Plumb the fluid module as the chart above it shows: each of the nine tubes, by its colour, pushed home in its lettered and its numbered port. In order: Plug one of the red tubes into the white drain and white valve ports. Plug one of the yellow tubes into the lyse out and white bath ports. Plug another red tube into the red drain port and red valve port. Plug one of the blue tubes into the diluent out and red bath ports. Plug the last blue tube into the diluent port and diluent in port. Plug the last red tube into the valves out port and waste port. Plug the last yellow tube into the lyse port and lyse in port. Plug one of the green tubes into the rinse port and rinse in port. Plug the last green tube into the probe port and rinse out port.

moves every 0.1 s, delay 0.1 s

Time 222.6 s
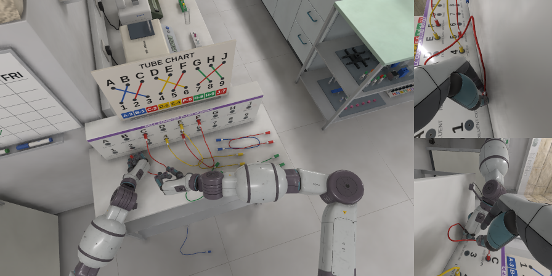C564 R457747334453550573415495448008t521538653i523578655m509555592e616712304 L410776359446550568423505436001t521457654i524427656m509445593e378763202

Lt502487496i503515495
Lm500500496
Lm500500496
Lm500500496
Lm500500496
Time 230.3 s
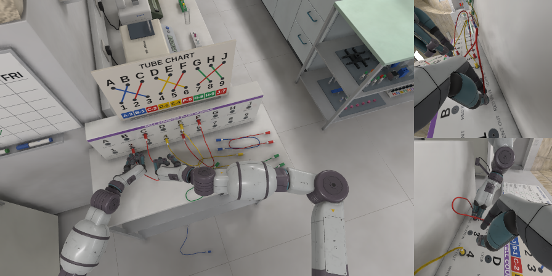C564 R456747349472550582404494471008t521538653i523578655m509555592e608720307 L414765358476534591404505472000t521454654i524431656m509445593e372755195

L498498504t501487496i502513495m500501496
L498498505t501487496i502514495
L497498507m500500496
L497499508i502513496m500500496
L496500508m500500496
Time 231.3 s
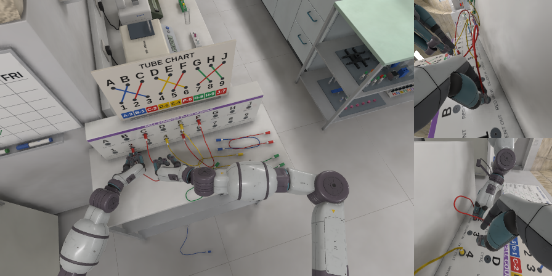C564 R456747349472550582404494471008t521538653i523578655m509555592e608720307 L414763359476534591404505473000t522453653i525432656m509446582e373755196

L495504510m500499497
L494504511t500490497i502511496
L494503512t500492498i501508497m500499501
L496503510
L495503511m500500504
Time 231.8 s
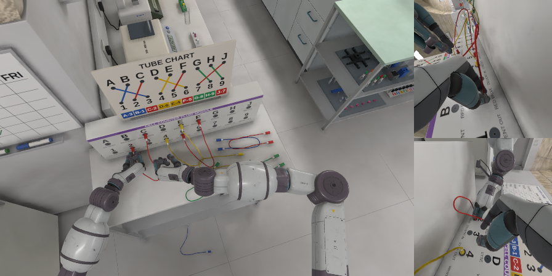C564 R456747349472550582404494471008t521538653i523578655m509555592e608720307 L414764360476534591404505473000t522453653i524432655m509445580e373756197

hold
hold
Lm500501502
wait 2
L494502510
L493501509
L495501510
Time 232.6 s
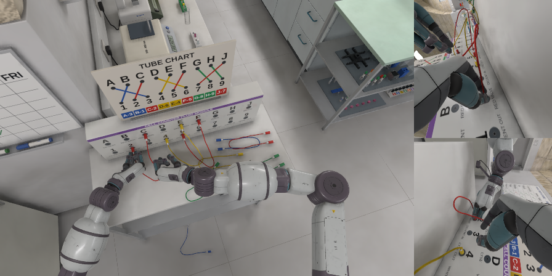C564 R456747349472550582404494471008t521538653i523578655m509555592e608720307 L414764360476534591404505473000t522453653i524431655m509446584e373756197

L498501510
L498503510
L496505510
L495504510
L495503510
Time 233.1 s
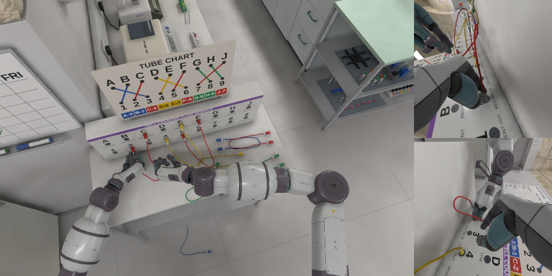C564 R456747349472550582404494471008t521538653i523578655m509555592e608720307 L414764360476534591404505473000t522453653i524431655m509446584e373756197

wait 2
L497501507t500494498i501508498m500500501
L498500505t500499499i500502499m500500504
L500500502t499506500i499494500m500500507
L501497498t500508500i499490499m500500507
L503483489t500508500i499490499
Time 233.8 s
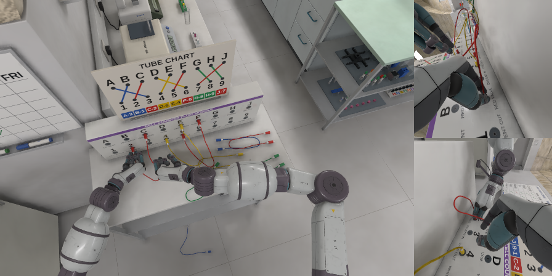C564 R456747349472550582404494471008t521538653i523578655m509555592e608720307 L414764360476534591404505473000t522455653i524431655m509446588e373756197

R500499499 L506468478t500505500i499494500e491483485
R502492493 L510460466t500502500i500498500e487477475
R504485488 L513462458
R506478483e505484498 L514467453i500501500
R508475481500501499500 L513471451499500500500t500499500
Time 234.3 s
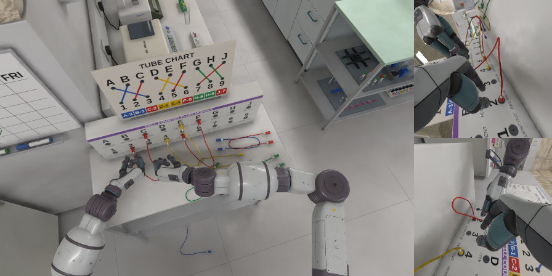C564 R457744346472550582404494471008t521538653i523578655m509555592e609717306 L418748345475533591404505472008t522463653i524422655m509446593e367746184

R514474481 L508476448497500499500
R522476483 L501480445495501498500
R533478487 L491485445493501498500
R540480490e541487487 L483491445491501497500
R546483493 L477495447489501497500
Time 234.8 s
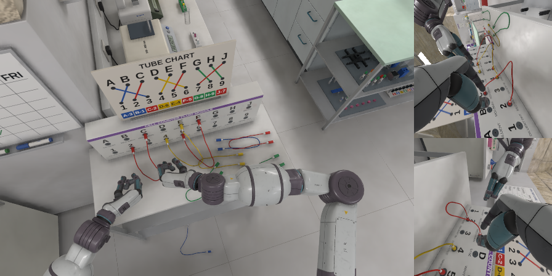C564 R468731338473550583404495472008t521538653i523578655m509555592e622709302 L418738318476540588404504472007t522462653i523422655m509446593e363735160

R548485495 L473498447488501496500
R548486495 L472498448488501496500
R548487495 L472499448487501496500
R547491495e547493474 L473503449487501497500
R545497496 L474510451488501497500
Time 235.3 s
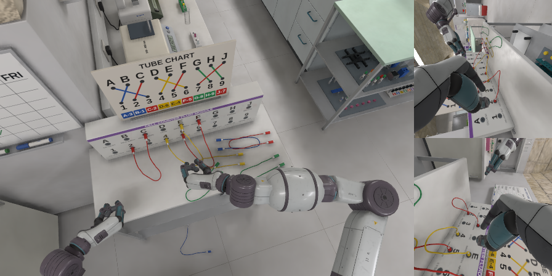C564 R492724334473549583404495471008t521538653i523578655m509555592e645707291 L405737291480558579404505472007t522462653i523422655m509446593e365720133

R534500497 L483521452489500496500e513478457
R522502498 L493530453489500496500e515480461
R509501500 L502536456489500497500e514483465
L508540458489501497500e514481471
L511538460490501497500e513484473
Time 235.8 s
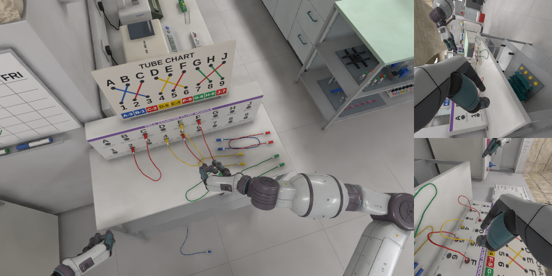C564 R504724332473550582404495471008t521538653i523578655m509555592e655707285 L401749269483571568404505472007t522462653i523422655m509446593e371712116

L512542459490501497500
L512543465492500498500
L512548471494500498500
L512553481
L510556489498501499500
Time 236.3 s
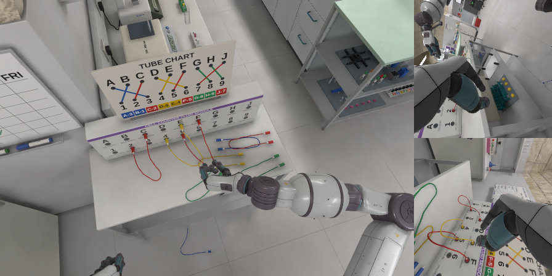C564 R505724332473550582404495472008t521538653i523578655m509555592e655707284 L407774249487581557404505472007t522462653i523422655m509446593e377704105

L511558493
L511558494499500500500
L511557494
L511554494
L509547494
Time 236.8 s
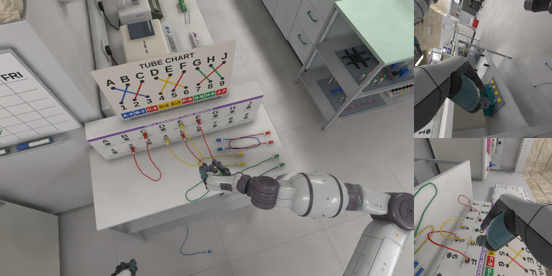C564 R504724333473550582404495472008t521538653i523578655m509555592e655707285 L412800246488582557404505472007t522462653i523422655m509446593e374708111

R500500500 L507536495
L504520497
hold
L500500500
hold
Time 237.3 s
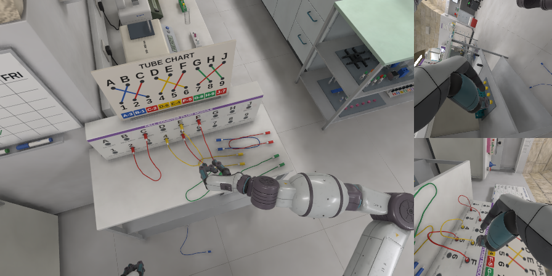C564 R504724332473550582404495472008t521538653i523578655m509555592e655707285 L415816244488582557404505472007t522462653i523422655m509446593e371713116

hold
hold
hold
L500499500
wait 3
R500499500
L500501500
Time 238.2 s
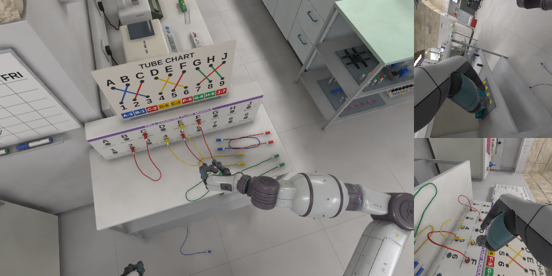C564 R504724332473550582404495472008t521538653i523578655m509555592e655707284 L415816244488582556404505472007t522462653i523422655m509446593e371713116

Re500500500 L500503500e500503500
L500506500e500504500
L500508500e500507500
R499499500e499504501 L500509500e500507500
Re499504501 L500509500e500508502
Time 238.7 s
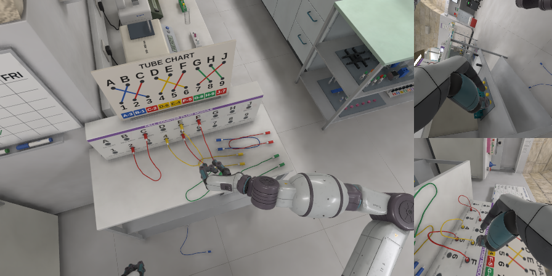C564 R504723333473550582404495472008t521538653i523578655m509555592e655708285 L415819244488582556404505472007t522462653i523422655m509446593e371715116

R500500499e499507501 L500512499e500509501
Re500507501 L500513500e500510501
Re499508502 L500515500e500513502
R500499501e499509502 L500516500e500514501
Re498510502 L500518500e500515501
